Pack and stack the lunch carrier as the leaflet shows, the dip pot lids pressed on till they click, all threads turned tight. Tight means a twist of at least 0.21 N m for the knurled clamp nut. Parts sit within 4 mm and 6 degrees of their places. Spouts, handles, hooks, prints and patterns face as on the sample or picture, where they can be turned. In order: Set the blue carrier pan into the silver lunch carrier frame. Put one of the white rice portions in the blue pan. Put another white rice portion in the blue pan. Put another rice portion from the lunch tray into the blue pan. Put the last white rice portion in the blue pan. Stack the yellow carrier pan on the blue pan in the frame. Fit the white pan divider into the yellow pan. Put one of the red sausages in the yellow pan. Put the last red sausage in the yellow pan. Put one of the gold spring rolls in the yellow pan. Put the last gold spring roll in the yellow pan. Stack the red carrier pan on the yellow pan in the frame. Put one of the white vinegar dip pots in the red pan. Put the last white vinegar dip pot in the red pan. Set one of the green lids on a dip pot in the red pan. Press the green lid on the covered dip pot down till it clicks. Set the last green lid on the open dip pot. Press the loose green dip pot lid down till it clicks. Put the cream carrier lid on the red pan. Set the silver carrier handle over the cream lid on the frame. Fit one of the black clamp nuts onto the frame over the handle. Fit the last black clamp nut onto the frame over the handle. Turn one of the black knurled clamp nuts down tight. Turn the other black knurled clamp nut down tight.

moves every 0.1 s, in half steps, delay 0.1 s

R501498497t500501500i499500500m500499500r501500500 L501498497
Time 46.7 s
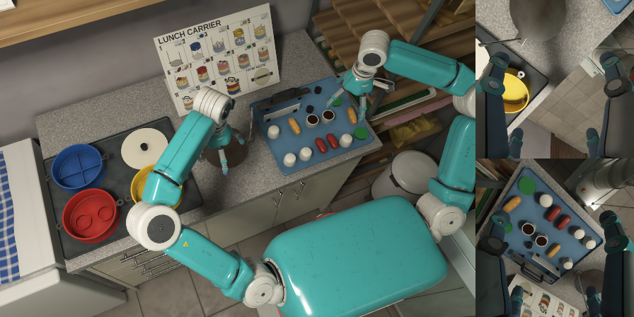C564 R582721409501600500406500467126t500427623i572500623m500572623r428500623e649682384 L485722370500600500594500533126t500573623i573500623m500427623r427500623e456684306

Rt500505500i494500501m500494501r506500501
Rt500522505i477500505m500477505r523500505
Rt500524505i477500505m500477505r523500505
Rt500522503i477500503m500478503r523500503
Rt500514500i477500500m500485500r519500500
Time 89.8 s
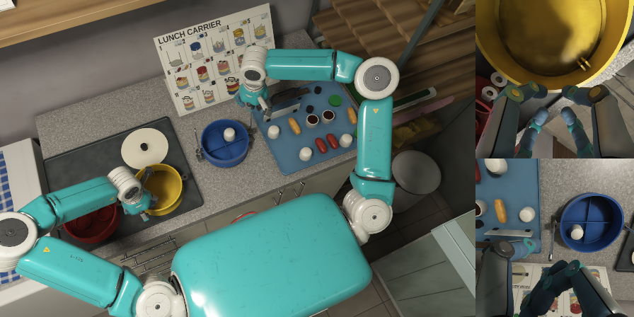C564 R514731409502600505406500535049t500469623i483500579m500531623r511500602e579666386 L427768342501600502591498540028t500521623i521500622m500479623r480500623e388675295

R604502472490500503500e603506483
R602508472490500503500
R599518474492500502500
R597532474492500500500
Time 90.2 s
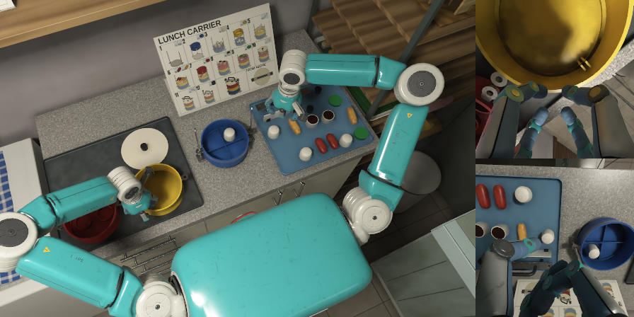C564 R536732403499600499406499535049t500469623i483500579m500531623r511500602e603667382 L427768342501600502591499540028t500521623i521500622m500479623r480500623e388675295

R587550477492500500500
R575566479492500502500
R558582484494500502500e546534488
R543592489
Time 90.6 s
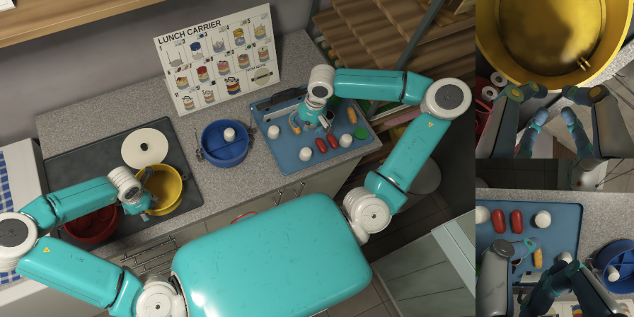C564 R554745398497600493406499535049t500469623i483500579m500531623r511500602e622676377 L427768342501600502591499540028t500521623i521500622m500479623r480500623e388675295

R527596492
R517594495498500501500
R508574498
R502548499
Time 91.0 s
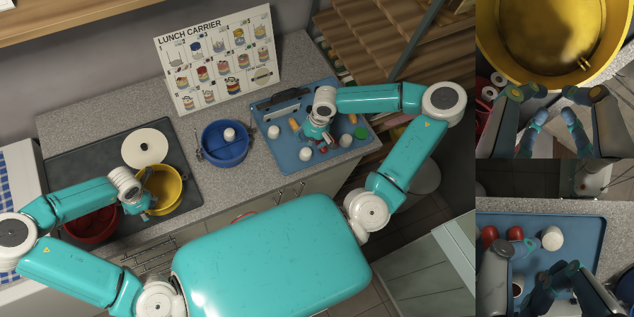C564 R560766397497600492406500535049t500469623i483500579m500531623r511500602e625683379 L427768342501600502591499540028t500521623i521500622m500479623r480500623e388675294

R499524498
R499510498
hold
hold
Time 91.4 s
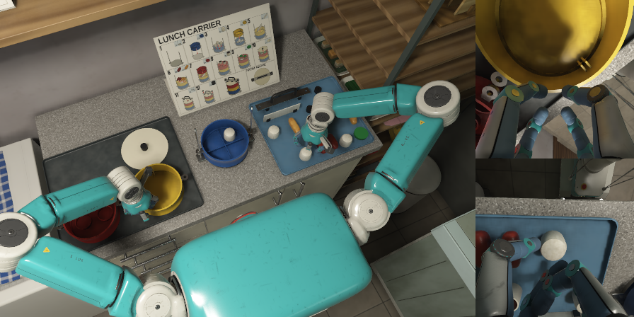C564 R559771397497600492406500535049t500469623i483500579m500531623r511500602e624685381 L427768342501600502591499540028t500521623i521500622m500479623r480500623e388675294

hold
R500508500e491496505
R500522500
R500530500
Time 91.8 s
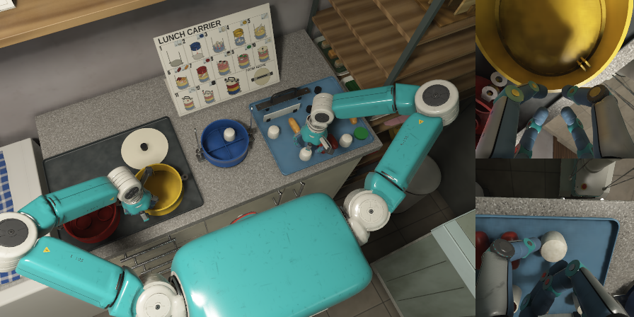C564 R559773397497600492406500535049t500469623i483500579m500531623r511500602e623685382 L427768342501600502591499540028t500521623i521500622m500479623r480500623e388675295

R502532499
R501526497
R501518497
R499508498
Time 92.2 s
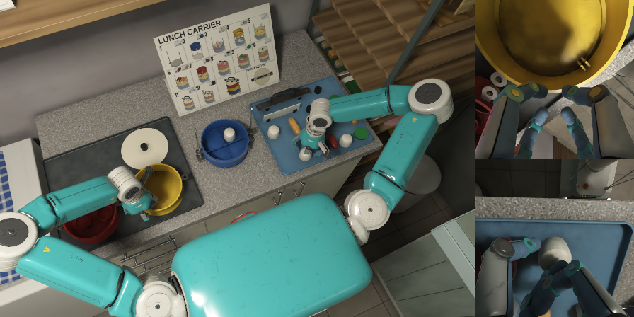C564 R559780397497600492406500535049t500469623i483500579m500531623r511500602e621687384 L427768342501600502591499540028t500521623i521500622m500479623r480500623e388675295

hold
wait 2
Rt500505500m500498501
hold
Rm500498501
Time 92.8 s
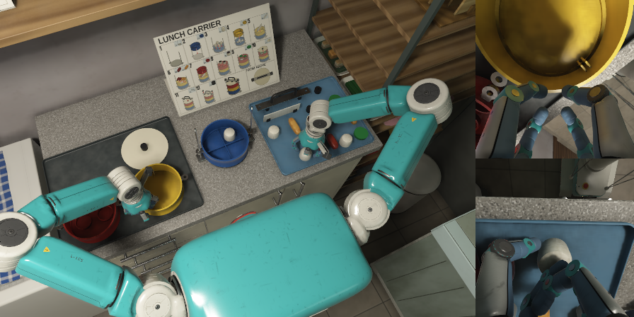C564 R559780397497600492406500535048t500470623i483500579m500531623r511500602e620688385 L427768342501600502591499540028t500521623i521500622m500479623r480500623e388675295

Rm500498501
Rm500498501
Rm500498501
Rm500498501
Rm500497501
Rm500497500
Rm500496500
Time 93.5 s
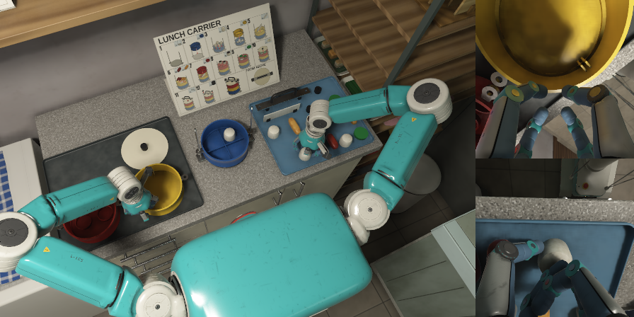C564 R559780397497600492406500535041t500473623i483500579m500527626r511500602e621688385 L427768342501600502591499540028t500521623i521500622m500479623r480500623e388675295

Rt500501499m500495499
Rm500495499
R502494499
R499476498t500502499
R493452498t500503499
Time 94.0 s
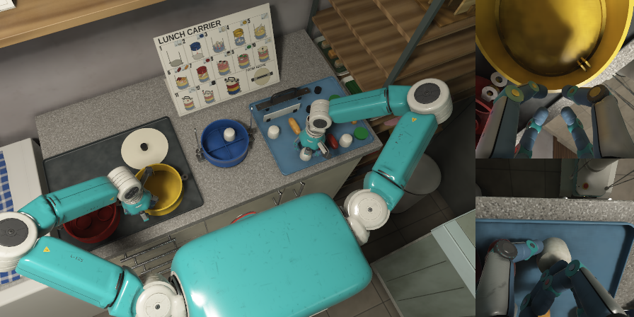C564 R559780397497600492406500535039t500473623i483500579m500525626r511500602e621688385 L427768342501600502591499540028t500521623i521500622m500479623r480500623e388675295

R474432498t500505499
R451422498
R428432497e446462515
R413450496
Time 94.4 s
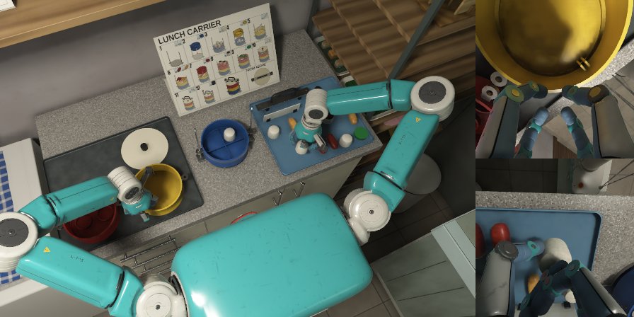C564 R552765397496600492406499535038t500474623i483500579m500526626r511500602e619683383 L427768342501600502591499540028t500521623i521500622m500479623r480500623e388675295

R405466496
R402476495
R400486495e403490526
R398492496e400494521
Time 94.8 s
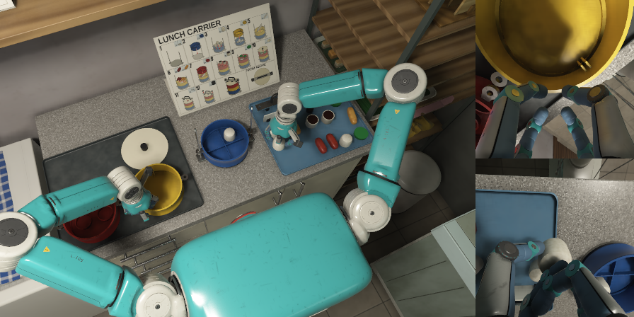C564 R531759396497600492406500535038t500475623i483500579m500526626r511500602e602677389 L427768342501600502591499540028t500521623i521500622m500479623r480500623e388675295

R398496494e402500516
R400500493e403508511
R400502495e404514507
R400504495e404518501
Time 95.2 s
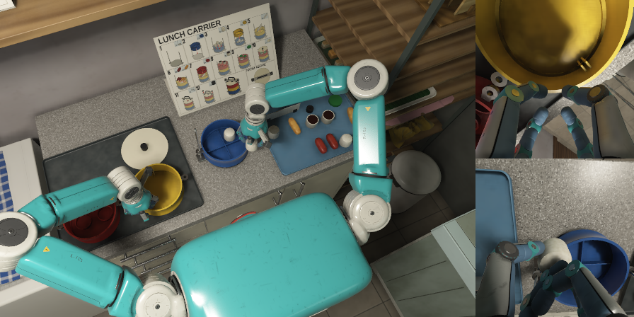C564 R508759395497600491406500535038t500475623i483500579m500526626r511500602e580677393 L427768342501600502591499540028t500521623i521500622m500479623r480500623e388675295

R400510495
R408516495
R434520497502500499500
R462524499
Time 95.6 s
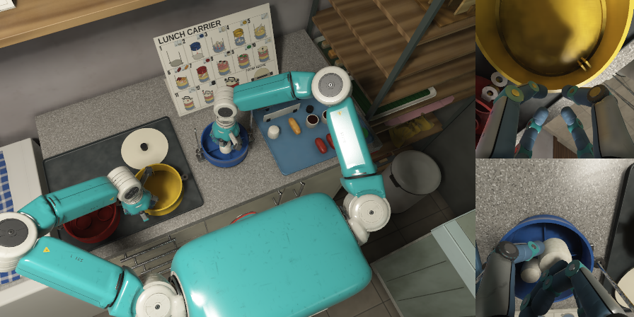C564 R487763394497600491406501535038t500475623i483500579m500526626r511500602e559683393 L426768342501600502591499540028t500521623i521500622m500479623r480500623e388675294

R485516498
R497508499
R501502497
hold
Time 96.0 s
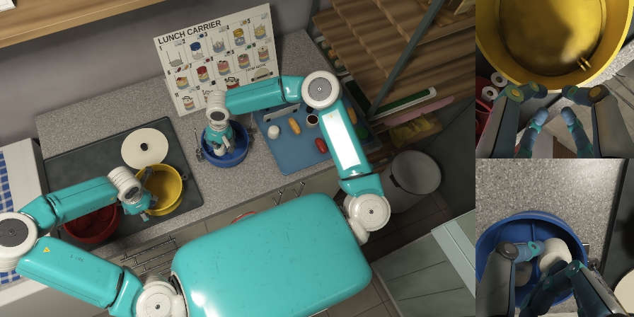C564 R484766394498600492406501535038t500475623i483500579m500526626r511500602e553686392 L427768342501600502591499540028t500521623i521500622m500479623r480500623e388675294

hold
hold
R502516499
R503536501e493518504
R503544501e493520504
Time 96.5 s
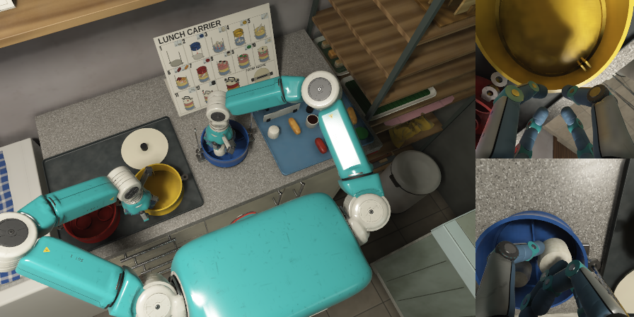C564 R484768394497600492406500535038t500475623i483500578m500526626r511500602e553687393 L427768342501600502591499540028t500521623i521500622m500479623r480500623e388675294

R500540500e491524505
R499532498e492518502
R501520497
R501508497
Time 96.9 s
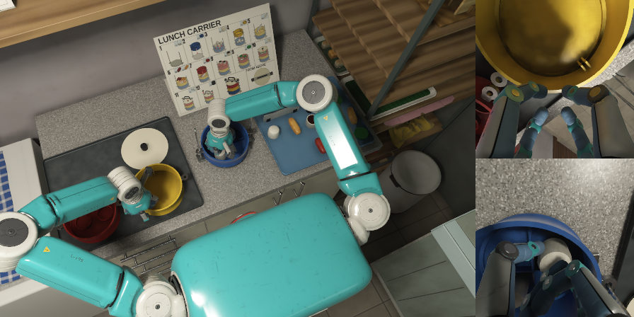C564 R484777394497600492406500535038t500475623i483500578m500526626r511500602e551692394 L427768342501600502591499540028t500521623i521500622m500479623r480500623e388675295

hold
hold
hold
Rt500496500m500503500
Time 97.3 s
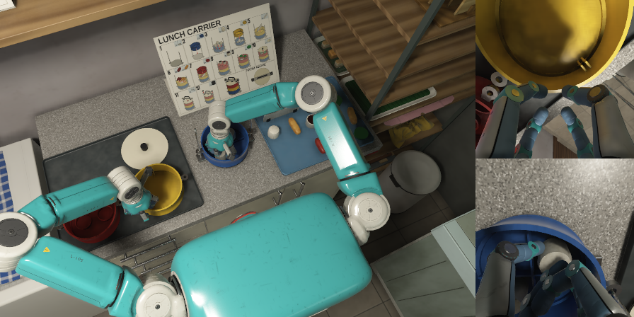C564 R484779394497600492406500535038t500475623i483500578m500526626r511500602e551692394 L427768342501600502591499540028t500521623i521500622m500479623r480500623e388675294

Rt500497499
Rt500497499
Rt500495500m500502500
Rt500496501m500502500
Rt500498501m500502500
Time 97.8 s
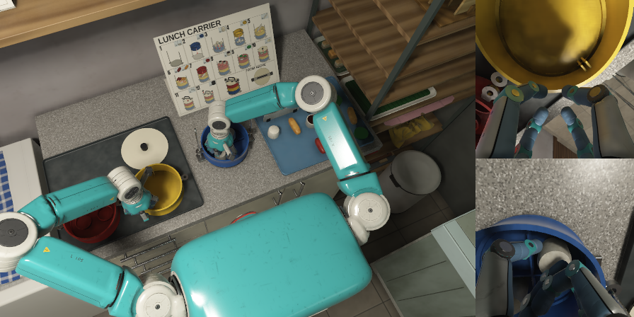C564 R484778394497600492406500535045t500471622i483500578m500529626r511500602e551692394 L427768342501600502591499540028t500521623i521500622m500479623r480500623e388675294

Rm500502500
Rm500502499
Rm500502500
Rm500502500
Rm500502499
Rm500502499
R499494498m500502499
R499476498m500501499
R502452499m500500499
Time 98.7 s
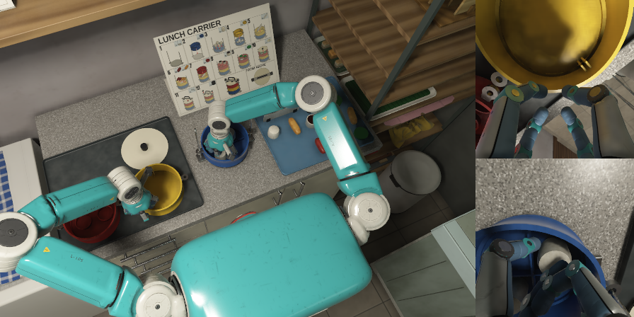C564 R484778394497600492406500535051t500469623i483500578m500533625r511500602e551692394 L427768342501600502591499540028t500521623i521500622m500479623r480500623e388675294

R504424499m500499499
R504404501500502500500m500498499e519450488
R509396501500506500500e522444485
R514396504499510498500e524448484
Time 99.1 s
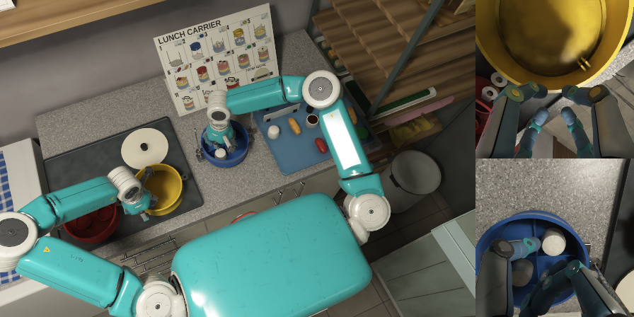C564 R485763394497600492406500535051t500469623i483500578m500532624r511500602e555685392 L427768342501600502591499540028t500521623i521500622m500479623r480500623e388675294

R523398507501516496500e528452483
R531402513501522496500e533454484
R544410520502530493500e539456484
R556420526504540492500e543458483
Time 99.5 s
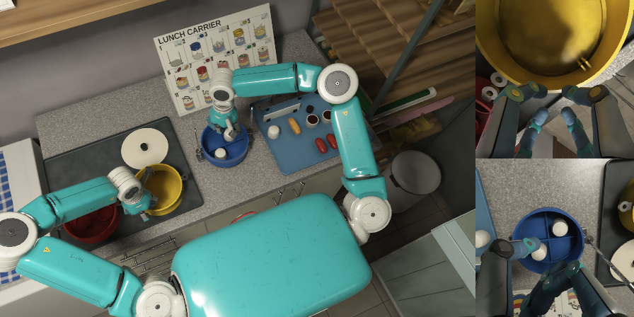C564 R489742396499600493411502546050t500469623i483500578m500532623r511500602e561673389 L427768342501600502591499540028t500521623i521500622m500479623r480500623e388675295

R571440534503550491500e550464485
R581462540505558490500e553472488
R586484542507562489500e556480491
R589504544507562489500e553488494
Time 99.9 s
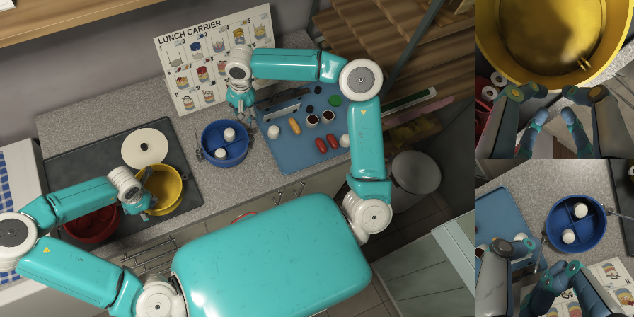C564 R504729404503600496434505575050t500469623i483500578m500532623r511500602e572665385 L427768342501600502591499540028t500521623i521500622m500479623r480500623e388675294

R584526541508560491500e547496498
R576548537508554491500e539506505
R561568529506544494500e526514511
R549582523506534494500e515520514
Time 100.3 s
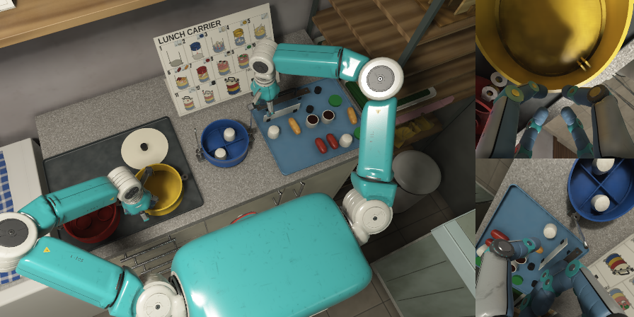C564 R522734414509600499473503596050t500469623i483500578m500532623r511500602e583664385 L427768342501600502591499540028t500521623i521500622m500479623r480500623e388675294

R534590517505524496500e504528520
R522594510503516497500e494534523
R514596504502510499500e487536525
R507590502502504499500e482536524
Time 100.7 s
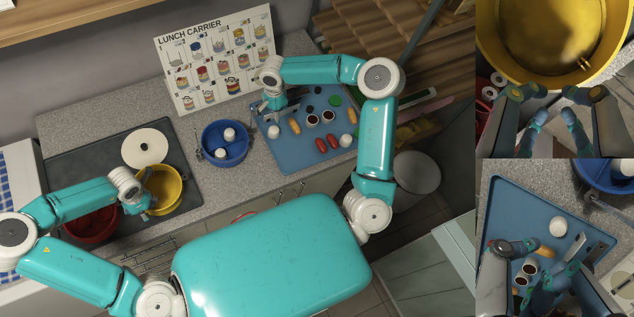C564 R530754418512599500494501600050t500469623i483500578m500532623r511500602e584670389 L427768342501600502591499540028t500521623i521500622m500479623r480500623e388675295

R504568499e484530517
R501544497
R499520498
R500506500
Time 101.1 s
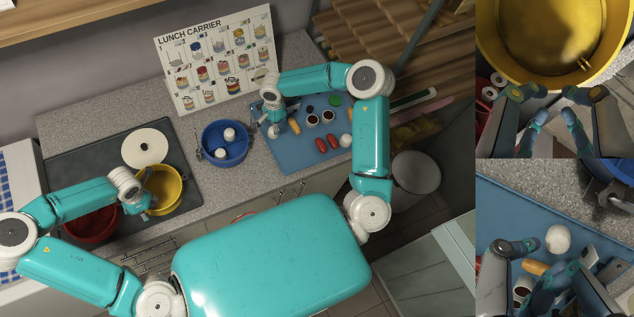C564 R531770418513599501495500600050t500469623i483500578m500532623r511500602e581677393 L427768342501600502591499540028t500521623i521500622m500479623r480500623e388675294

R500500500
hold
hold
R502510499e504514507
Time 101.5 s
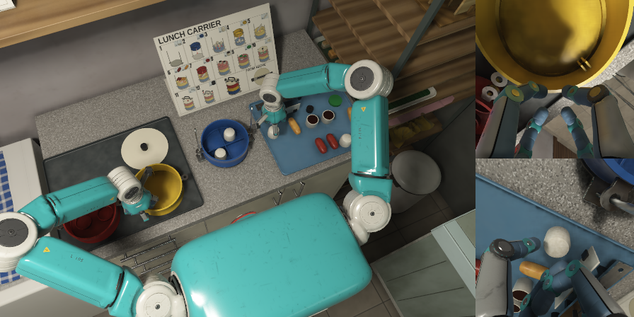C564 R531771418512599501495500600050t500469623i483500578m500532623r511500602e580678393 L427768342501600502591499540028t500521623i521500622m500479623r480500623e388675294

R502522499e509528514
R503530501500502500500
R502532499
R501526497
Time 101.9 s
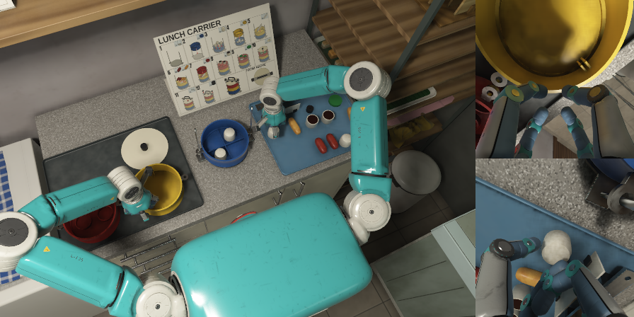C564 R532777419512599500496500600050t500469623i483500578m500532623r511500602e581682395 L427768342501600502591499540028t500521623i521500622m500479623r480500623e388675295

R501518497
R502508499
hold
R499498498
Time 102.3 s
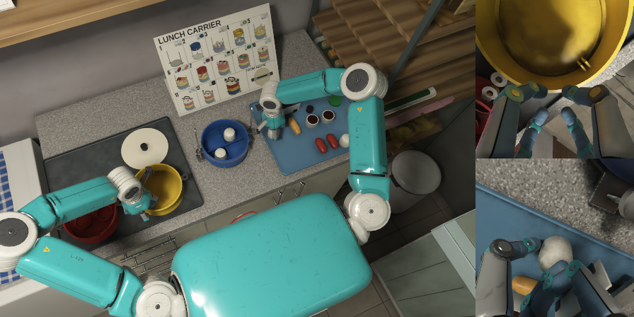C564 R532781419512599500496500600050t500469623i483500578m500532623r511500602e580685396 L427768342501600502591499540028t500521623i521500622m500479623r480500623e388675295

hold
Rt500505500m500497501
Rm500498501
Rm500498501
Rm500498501
Rm500498501
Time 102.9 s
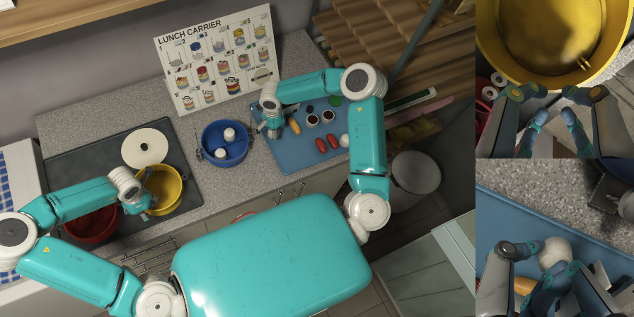C564 R532781419512599500496500600043t500473623i483500578m500530625r511500602e580685397 L427768342501600502591499540028t500521623i521500622m500479623r480500623e388675295

Rm500498501
Rm500498501
Rm500497501
Rm500496500
Rm500496500
Rm500494499
Rt500503499
hold
R501492497
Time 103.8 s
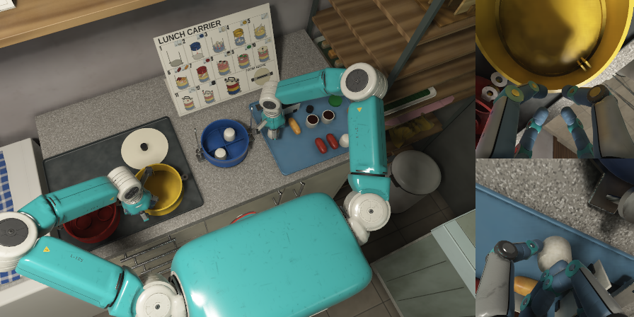C564 R532781419512599500496500600039t500473623i483500578m500525626r511500602e580685397 L427768342501600502591499540028t500521623i521500622m500479623r480500623e388675295

R501472497t500504498m500496498
R499448498t500505498
R499420498e517460480
R497400497e518452476
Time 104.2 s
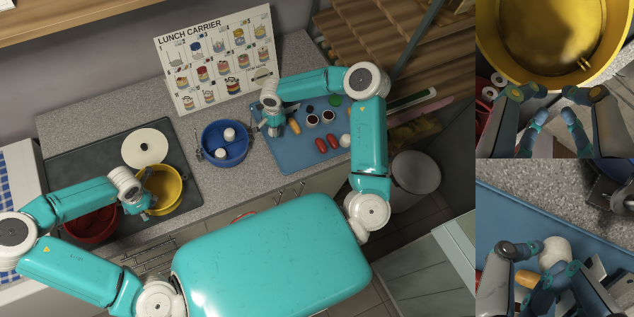C564 R532775419512599500496500600038t500474623i483500578m500525626r511500602e582682395 L427768342501600502591499540028t500521623i521500622m500479623r480500623e388675295

R494390495500502500500e517452474
R492390494500504500500e513454473
R487392492500504500500e504458474
R479394488500506500500e496462474
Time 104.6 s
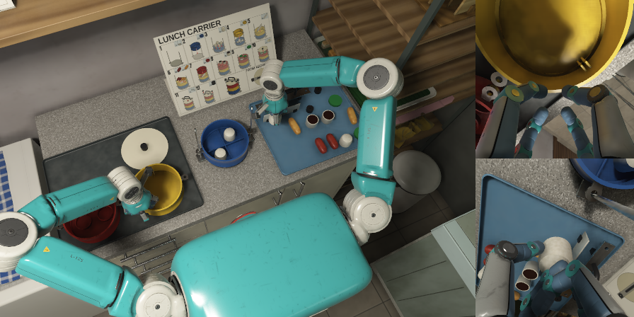C564 R530753418512599501498500600038t500475622i483500578m500526626r511500602e585671390 L427768342501600502591499540028t500521623i521500622m500479623r480500623e388675295

R469398480500512500500e484464476
R456408474500516500500e470466476
R437430465500520500500e450472480
R421456455500526500500e436482482
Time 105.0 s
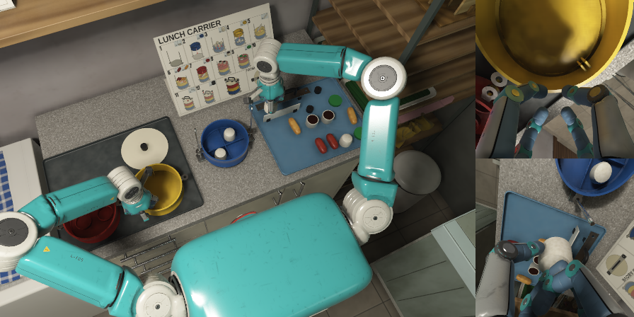C564 R524731414512599500506500600038t500475622i483500578m500526626r511500602e582663384 L427768342501600502591499540028t500521623i521500622m500479623r480500623e388675295

R412482452500530500500e426490483
R412506452500530500500e422498486
R429540459500524500500e434512497
R449572470500518500500e450524507
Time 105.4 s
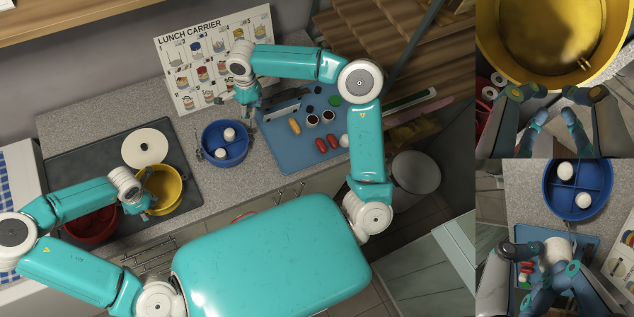C564 R505727404512599497526500596038t500475622i483500578m500526626r511500602e566661380 L427768342501600502591499540028t500521623i521500622m500479623r480500623e388675295

R474592485e467532514 L502498499
R492600496e479536521
R502604499e482540524
R502598499501500502500e481540520
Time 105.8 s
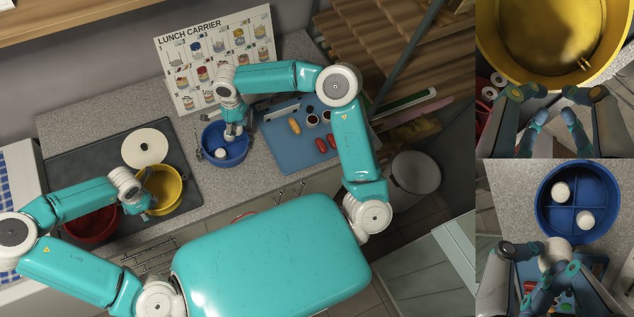C564 R498746400512599496534500594038t500475622i483500578m500526626r511500602e558667383 L427768342501600502591499540028t500521623i521500622m500479623r480500623e388675295

R501578497
R501554497
R501528497500500500500
R502512499
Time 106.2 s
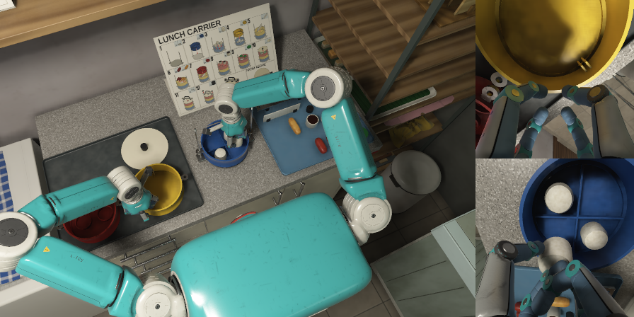C564 R498764400511599496534500594038t500475622i483500578m500526626r511500602e554675387 L427768342501600502591499540028t500521623i521500622m500479623r480500623e388675295

hold
R499498498
hold
hold
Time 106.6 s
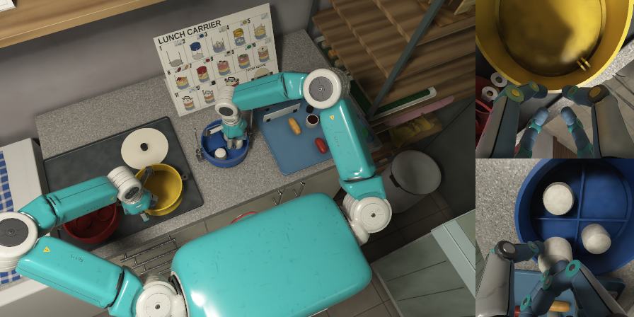C564 R498766400512599496534500594038t500475622i483500578m500526626r511500602e554676388 L427768342501600502591499540028t500521623i521500622m500479623r480500623e388675295

R504518499
R504538499
R502546499
R500540500
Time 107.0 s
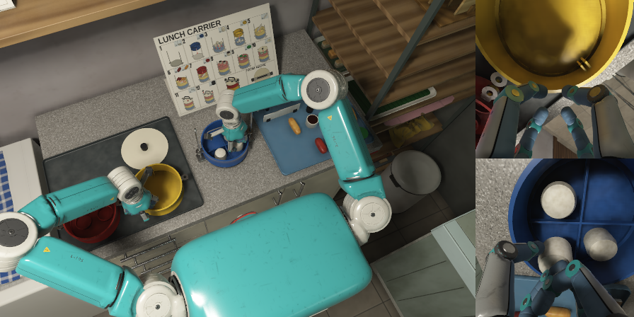C564 R499771400512599496534500594038t500475622i483500578m500526626r511500602e553678389 L427768342501600502591499540028t500521623i521500622m500479623r480500623e388675295

R501532497e489516504
R501522497e490510501
R501508497e494504500
R502500499
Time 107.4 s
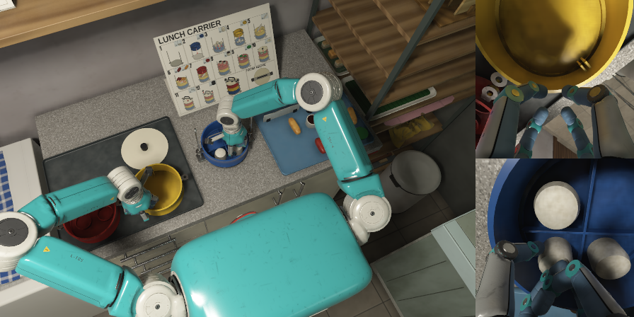C564 R499779400511599496534500594038t500475622i483500578m500526626r511500602e550683390 L427768342501600502591499540028t500521623i521500622m500479623r480500623e388675295

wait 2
Rt500494500m500503500
Rt500495500
Rt500495500
Rm500502499
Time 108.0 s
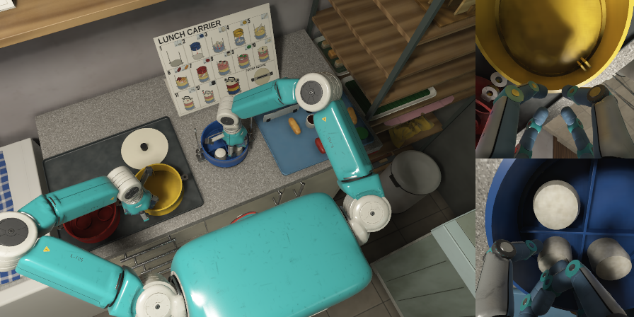C564 R499779400511599496534500594043t500471622i483500578m500527626r511500602e550683390 L427768342501600502591499540028t500521623i521500622m500479623r480500623e388675295

Rm500502500
Rt500500501m500502500
Rm500502500
Rm500502500
Rm500502499
Rm500502500
Rm500502500
Rm500501500
R499494498m500501500
R499474498m500501499
